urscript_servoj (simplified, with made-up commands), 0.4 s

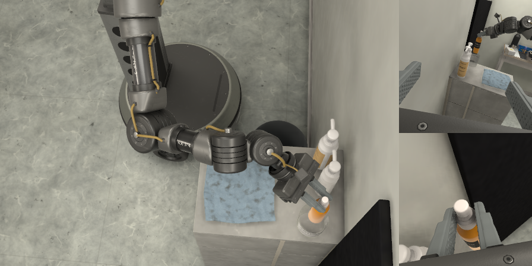R joints 13 52 18 93 -53 -46 -107, 584 -661 240, 76 -31 -57, -38 -93 0, 24. L joints 33 31 -23 135 -55 -14 -105, 450 39 361, 34 -93 -13, -94 -34 -1, 110. Torso joints 811. Camera 439 -1023 1404, -14 38 -91, 98 20 -7
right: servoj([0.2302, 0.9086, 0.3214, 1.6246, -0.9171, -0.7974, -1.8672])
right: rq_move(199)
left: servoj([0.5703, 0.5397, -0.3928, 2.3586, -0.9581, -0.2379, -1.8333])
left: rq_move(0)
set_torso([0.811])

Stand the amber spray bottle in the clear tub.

right: servoj([0.1448, 0.8584, 0.2727, 1.5717, -0.6958, -0.7397, -2.0210])
right: rq_move(214)
